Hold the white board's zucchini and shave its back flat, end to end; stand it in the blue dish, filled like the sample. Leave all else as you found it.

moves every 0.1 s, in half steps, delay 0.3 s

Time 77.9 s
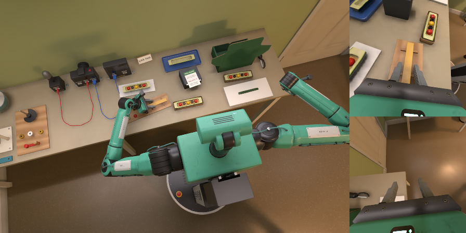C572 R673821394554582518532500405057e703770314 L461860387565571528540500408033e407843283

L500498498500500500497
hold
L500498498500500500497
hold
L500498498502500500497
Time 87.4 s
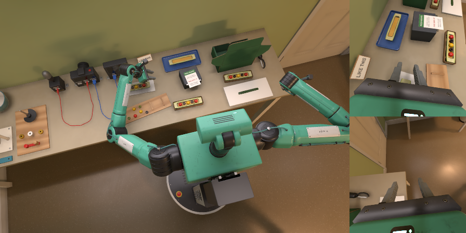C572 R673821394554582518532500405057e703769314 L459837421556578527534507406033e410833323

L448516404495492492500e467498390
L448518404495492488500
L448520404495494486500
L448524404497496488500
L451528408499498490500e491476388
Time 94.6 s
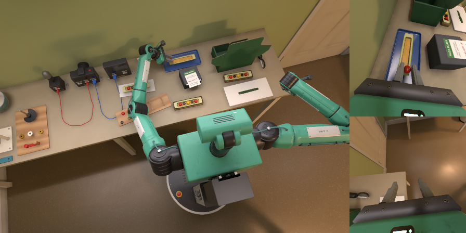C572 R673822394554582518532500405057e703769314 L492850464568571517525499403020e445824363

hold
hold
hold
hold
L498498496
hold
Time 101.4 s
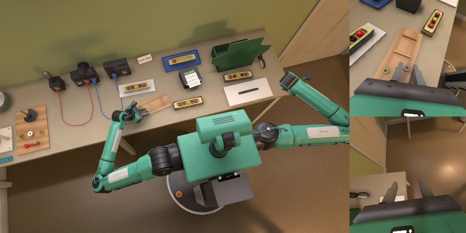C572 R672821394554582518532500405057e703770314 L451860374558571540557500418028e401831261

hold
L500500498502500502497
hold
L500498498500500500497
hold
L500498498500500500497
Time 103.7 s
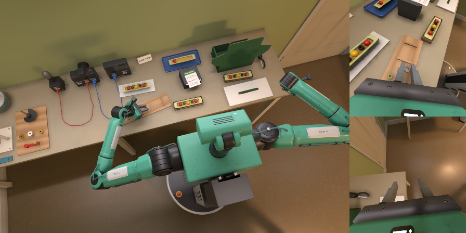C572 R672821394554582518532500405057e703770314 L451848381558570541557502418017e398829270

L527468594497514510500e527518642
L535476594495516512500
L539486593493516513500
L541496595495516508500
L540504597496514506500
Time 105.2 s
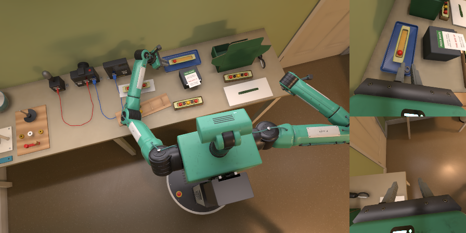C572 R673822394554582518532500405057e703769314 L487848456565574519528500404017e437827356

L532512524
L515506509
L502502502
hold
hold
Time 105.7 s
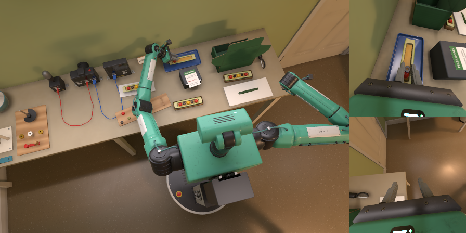C572 R673822394554582518532500405057e703769314 L500852466568571518526500403017e449824364

hold
L502502498
L506508498
L514518499
L516526501
L510522501502502498500
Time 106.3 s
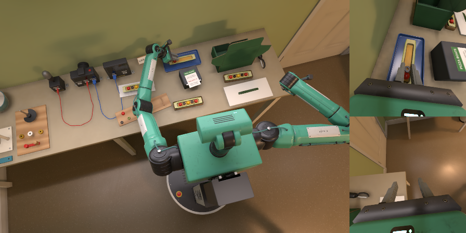C572 R673821394554582518532500405057e703769314 L501853467568571518526500403017e450824365

L502512500
L500504496500500500500
hold
hold
hold
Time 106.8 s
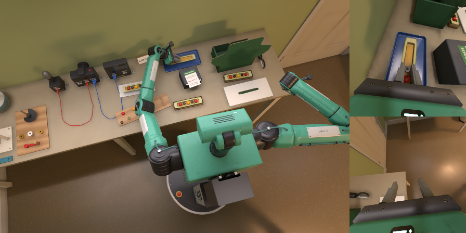C572 R673821394554582518532500405057e703769314 L504858467569570518525500403017e452825365

L500498498500500500516
hold
hold
hold
hold
hold
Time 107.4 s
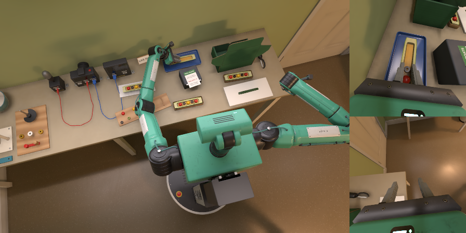C572 R673821394554582518532500405057e703769314 L504858467569571518525500403019e452825365

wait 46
L498494498
L498484496
L493470492
L483458487e488498497
L464452477500500502500
L443456460
L426458448498500504500
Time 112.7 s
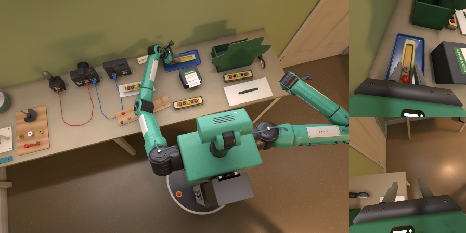C572 R673822394554582518532500405057e703770314 L502853466568571518525500403033e450825364

L417460440498500504500
L417462432500502506500
L420468426501502508500e434508447
L425472418501502508500e437510443
L433480411501504508500
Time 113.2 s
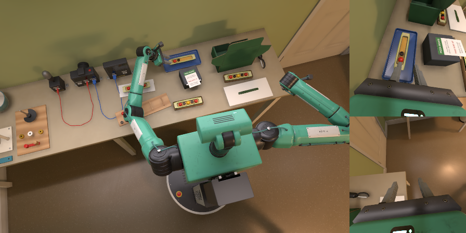C572 R672821394554582518532500405057e703770314 L483842452565574518526501403033e432826354

L440486404501506508500
L446492398500506506500
L446494398500506502500
L442496402500506498500
L437498409500506494500e455506413
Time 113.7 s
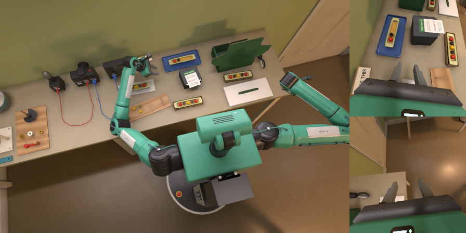C572 R673821394554582518532500405057e703769314 L465837428560578517523504403033e414829334

L431502413499506490500
L427510417499502488500
L426520420497500490500
L428530419497498492500
L432538423499496492500
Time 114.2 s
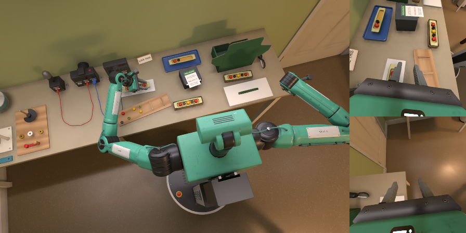C572 R672821394554582518532500405057e703770314 L448837404565575515520503402033e401829309

L438544427500494494500e485490407
L445550432498494496500
L458544447498496496500
L473532466
L487518483500498500500
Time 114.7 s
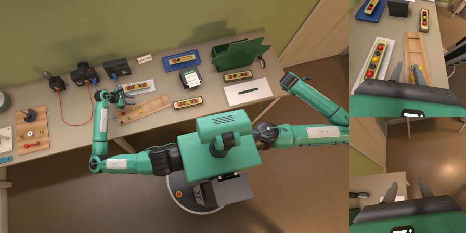C572 R672821394554582518532500405057e703770314 L430849383568571517524501403033e395826282

L495506492
hold
L500498498
hold
hold
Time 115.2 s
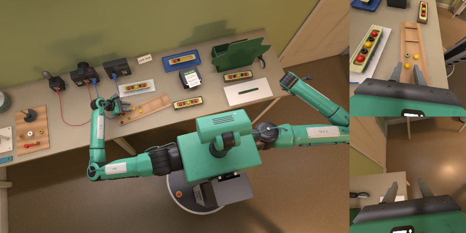C572 R672821394554582518532500405057e703770314 L426853379569570518525500403033e395825276

L504504500
L510510499
L518522501
L522534502
L520532502
L512522499498500502500
L506510498
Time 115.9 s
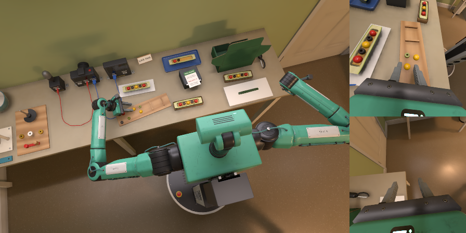C572 R672821394554582518532500405057e703770314 L428857379569570518525500403033e396827277

hold
hold
L500498500500500500497
hold
L500500498502500500497
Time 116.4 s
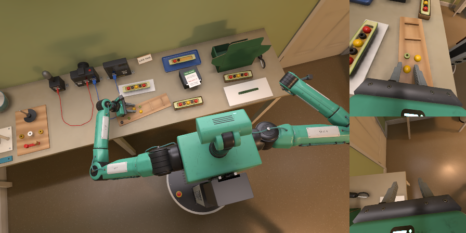C572 R672821394554582518532500405057e703770314 L431862379568571517525500403033e397829277

hold
L500498498500500500497
hold
L500498498500500500497
hold
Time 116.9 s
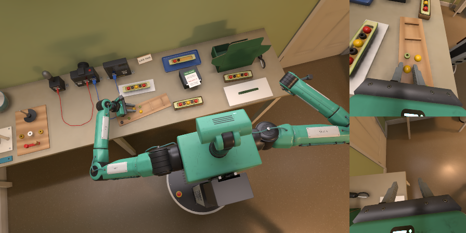C572 R672821394554582518532500405057e703770314 L431862379568571518525500403024e397829277

L500498498500500500497
hold
L500498498500500500497
hold
hold
L502492498500500500497
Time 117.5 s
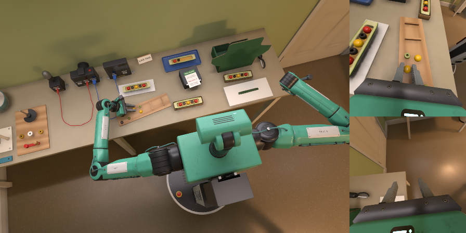C572 R672821394554582518532500405057e703770314 L430862379568571518525500403020e397829277

L502480498
L500460500
L502444506502500500500
L512440523506500498500
L521444542510502495500
L535448563512502495500
L546454579512504497500
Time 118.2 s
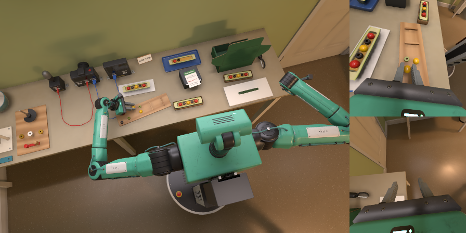C572 R672821394554582518532500405057e703770314 L431852381568571518525501403020e395826280

L555464584510504501500
L561472588506504504500e534524602
L565480585504504506500
L567488585502504506500
L565494585503502508500
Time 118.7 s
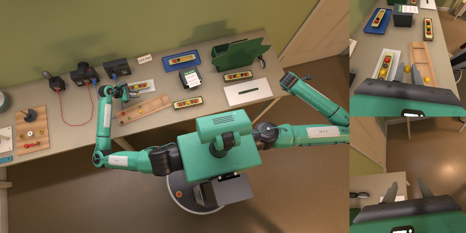C572 R672821394554582518532500405057e703770314 L443840401570568522522509403020e401832303

L563498585501502508500
L561500586500502506500
L559500588500500504500
L555498592500496500500
L552498596498492496500
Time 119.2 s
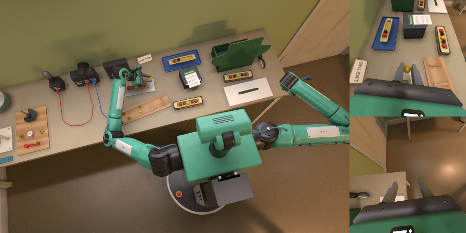C572 R672821394554582518532500405057e703770314 L461838425567572520518511402020e413831330

L554502596497490488500e572488577
L557506590499488484500e575494566
L570518575497490488500
L581530558494492494500
L588540543494496498500
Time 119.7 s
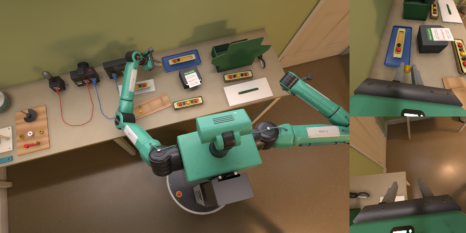C572 R673821394554582518532500405057e703770314 L477839452569569522523508403020e431827352

L587546535494498502500
L574542526494500504500
L558536518494500504500
L533522509496500504500
L514510503
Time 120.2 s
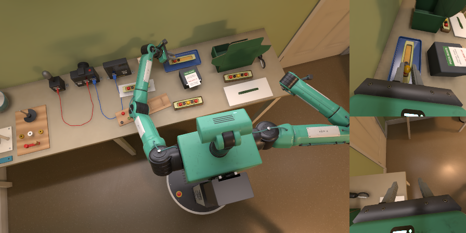C572 R673822394554582518532500405057e703770314 L500848466570569520526501404020e449824364

hold
hold
hold
hold
hold
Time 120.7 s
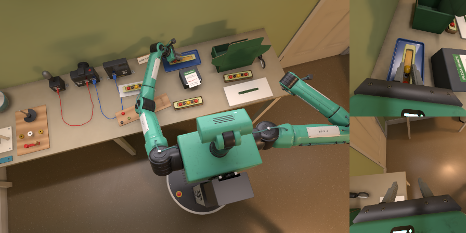C572 R673821394554582518532500405057e703770314 L507853468568571518526500403020e453823367

hold
hold
L498498496
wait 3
L502504498
L506510500
L512518499500502500500
L514524499
L510518499
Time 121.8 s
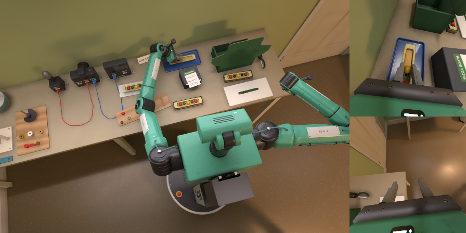C572 R673821394554582518532500405057e703770314 L508854468568571518526500403020e454823367

hold
L500498498
hold
hold
L500498498502500498508
hold
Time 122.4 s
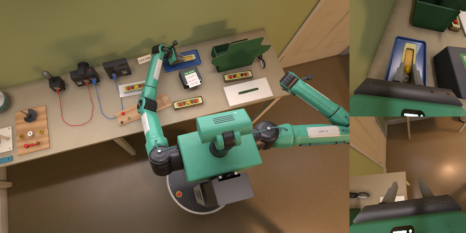C572 R673821394554582518532500405057e703770314 L510858469568571518525500403020e456824367

L498498496500500500500
hold
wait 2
L498494498
L498484498
L494470494
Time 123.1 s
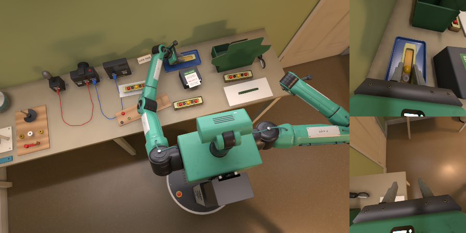C572 R673821394554582518532500405057e703770314 L510858469569571518525500403028e456824367

L483458491
L463452483e475496494
L436452473500500498500e459502483
L419454464
L410454457
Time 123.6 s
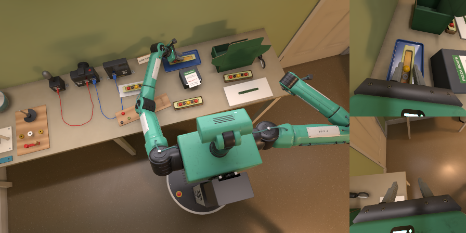C572 R673822394554582518532500405057e703770314 L506850467568571518525500403028e452823366

L412454449502502500500
L415458440
L422466428502504502500
L433474415502506502500e441520440
L443482406504508500500
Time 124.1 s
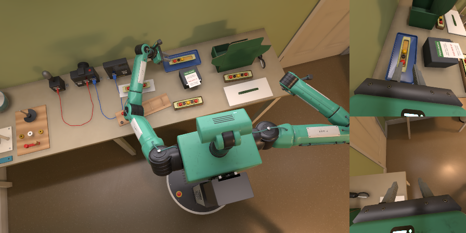C572 R673821394554582518532500405057e703769314 L483838455569570519525501403028e433824356

L452492399504506498500
L454500397502504496500
L450504400501502492500
L444506402501500490500
L439508408499496488500e460520401
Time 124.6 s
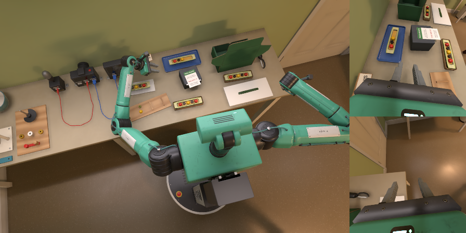C572 R673821394554582518532500405057e703769314 L467834430570569518521504402028e416831335

L435510413499494488500
L431512415499494490500
L427514417497492492500
L428514419498492494500
L426516420498492496500
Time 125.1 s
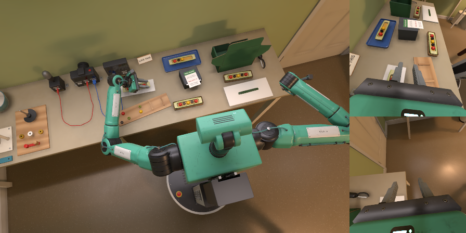C572 R672821394554582518532500405057e703770314 L450837405575563521525503403028e404834306

L428518419496492500500e479478405
L429522417496492502500e483474407
L429524417496492504500e487468405
L431526417496492506500e491466408
L433530415497492508500e499470412
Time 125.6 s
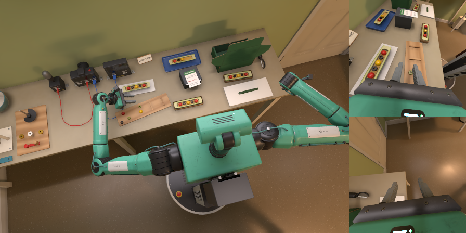C572 R672821394554582518532500405057e703770314 L430842383574562526534500406028e397828278

L437532417497494510500e506478421
L444532424495494510500e513490433
L455530439495496510500
L471524460496498506500
L486514479
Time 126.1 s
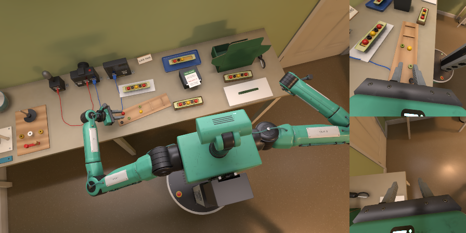C572 R672821394554582518532500405057e703770314 L412850361567568530540500409028e397822255

L495506492
hold
hold
hold
hold
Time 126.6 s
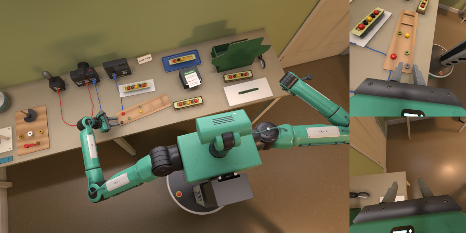C572 R672821394554582518532500405057e703770314 L408853355565570529541500409028e399822251

hold
L502500500
L504500500
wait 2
L500498498
hold
L504504500
L508510499
L514522503502498502500
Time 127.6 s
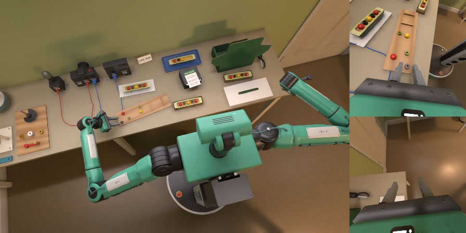C572 R672821394554582518532500405057e703770314 L408853356565570529541500409028e399822251

L518532505
L516530503
L510522501
L504510500
hold
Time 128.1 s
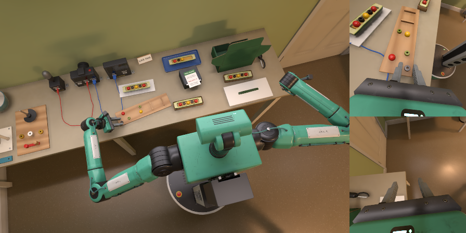C572 R672821394554582518532500405057e703770314 L412860357564571530542501409028e401825251

hold
L500498498500500500497
hold
hold
L502500498500500500497
hold
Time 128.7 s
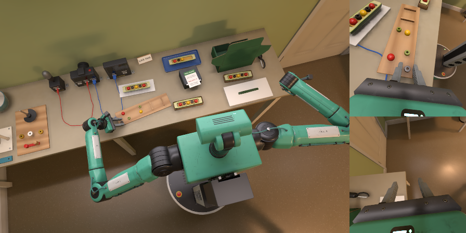C572 R672821394554582518532500405057e703770314 L412861357564571530542501409025e401826251

L502498498500500500497
hold
L500498498500500500497
hold
hold
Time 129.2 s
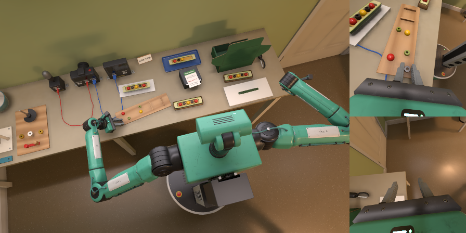C572 R672821394554582518532500405057e703770314 L412861357564571530542500409018e401826251

L500500500500500502497
hold
L500498498500500500500
hold
L500500498500500500497
hold
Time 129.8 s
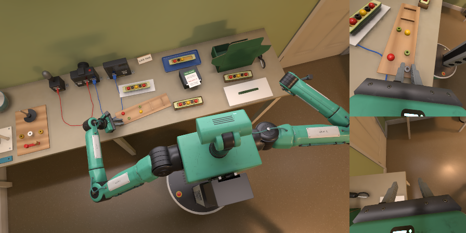C572 R672821394554582518532500405057e703770314 L412861357564571530542500409017e401825251

L502498498
L502492498
L500480500
L502462502
L504448506
L514450525502502498500
L526458546504504496500
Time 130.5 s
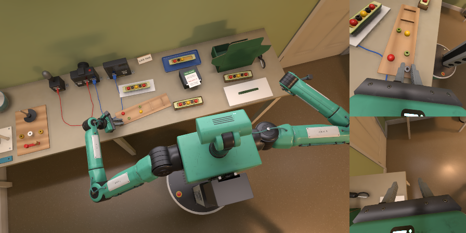C572 R672821394554582518532500405057e703770314 L412859357564571530542500409017e400824251

L537466569504504496500
L547468585506506496500
L553470590506506498500e493522593
L557472590506506498500e506536600
L561476588506508500500e514536603
